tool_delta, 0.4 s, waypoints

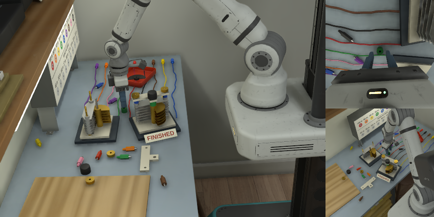R -206 878 1511, 0 100 0, 17 0 -98, 36. Base. Camera 924, -3 52 85, 100 6 0

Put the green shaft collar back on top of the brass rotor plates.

R499501531 B500500500
